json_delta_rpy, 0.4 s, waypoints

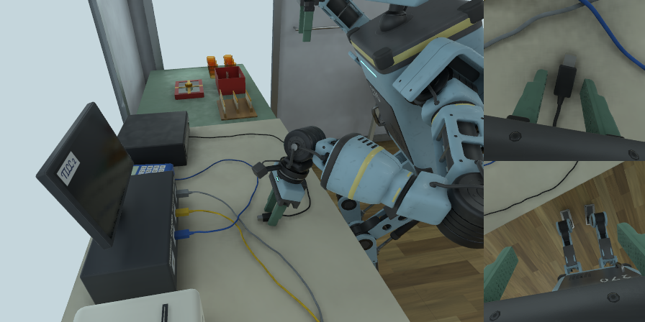R 386 48 370, 0 0 -100, 0 -100 0, 110. L 473 414 16, 32 7 -94, 19 -98 -1, 38. Camera 492 940 528, 8 -83 -56, -100 -7 -3

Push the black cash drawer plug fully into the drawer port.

{"right": {"position": {"x": 0.2, "y": 0.0, "z": 0.0}}, "left": {"position": {"x": -0.1, "y": 0.0, "z": 0.2}, "grip": 0.00}}
